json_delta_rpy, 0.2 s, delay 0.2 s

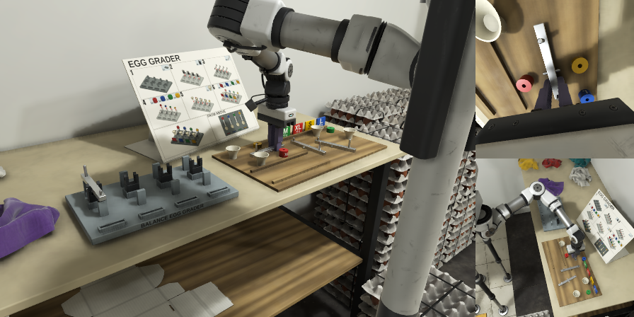R 758 -12 20, 0 0 -100, 96 27 0, 13. Base. Camera -153 518 423, 84 -38 -39, -41 -91 1

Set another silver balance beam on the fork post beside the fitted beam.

{"arm": {"position": {"x": -8.0, "y": 22.6, "z": 19.7}, "rotation": {"roll": 0.0, "pitch": -0.1, "yaw": -3.5}, "grip": 0.07}}
